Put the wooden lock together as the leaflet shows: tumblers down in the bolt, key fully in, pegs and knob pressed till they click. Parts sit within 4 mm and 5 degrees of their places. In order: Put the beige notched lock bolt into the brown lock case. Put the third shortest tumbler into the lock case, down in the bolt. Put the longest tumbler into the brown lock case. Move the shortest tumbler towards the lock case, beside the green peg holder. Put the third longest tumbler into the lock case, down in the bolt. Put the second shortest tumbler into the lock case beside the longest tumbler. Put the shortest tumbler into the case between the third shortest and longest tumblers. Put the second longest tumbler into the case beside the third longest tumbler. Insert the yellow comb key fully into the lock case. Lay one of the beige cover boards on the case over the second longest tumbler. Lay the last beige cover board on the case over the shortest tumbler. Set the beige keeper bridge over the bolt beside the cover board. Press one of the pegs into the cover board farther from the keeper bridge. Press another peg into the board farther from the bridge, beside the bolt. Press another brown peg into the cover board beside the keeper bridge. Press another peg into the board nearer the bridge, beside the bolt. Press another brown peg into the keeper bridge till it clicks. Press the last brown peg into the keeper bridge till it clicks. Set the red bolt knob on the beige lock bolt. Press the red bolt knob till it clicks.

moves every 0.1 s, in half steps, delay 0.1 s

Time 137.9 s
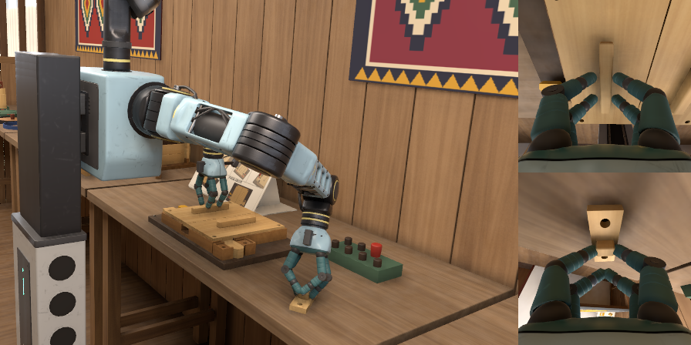C513 R530619506486591460595500468017t518485629i519518631m481505626r481495626e504537467 L470606622499600500560501420020t518518630i519482630m481482631r481519630e414537673

R496494500m500472478r500528479 L439438590500500500500m500498500
R496476502t500527486i500457471m500472479r500527480 L422458615t500502501r500501501
R494454504500502500500 L410476630500500500500
R487430517500508500500t500526487i500458472m500473480r500527481 L406490638e343494511
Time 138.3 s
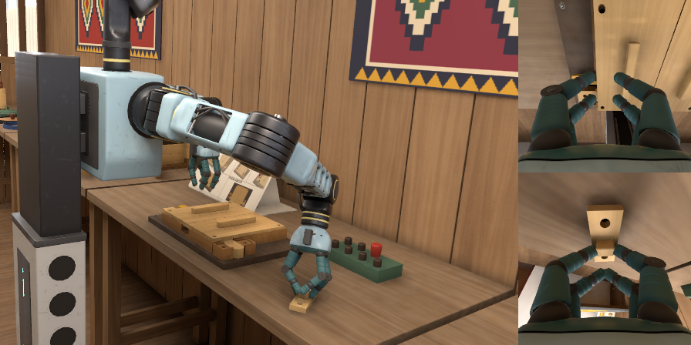C513 R530618506486591460595500468017t518485629i519518631m481505626r481495626e504536466 L462595635500600500560500420024t518520631i519480631m481480631r481520631e399533678

R473416534500514500500 L404498639e348496497
R453418563498522500500 L408502632e365498486
R433430589498530500500i500459472m500474481r500526481 L417506618502500500500e387502478
R418450610498536502500 L437504592e419502480
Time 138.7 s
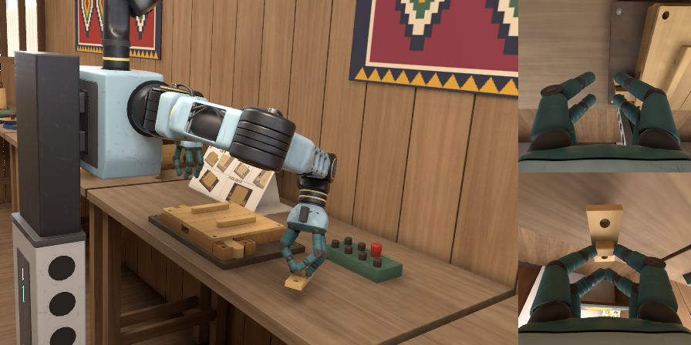C513 R526606511484591462592500462017t518484629i519518631m481505626r481495626e503534466 L447594657500600499560499420025t518520631i519479631m481479631r481521631e374532678

R411468622500540502500e559498566 L455504565
R405484625500544502500t500525488i500460473m500475482r500525482e562496579 L473502536
R405492627500546502500
R403498627500544502500
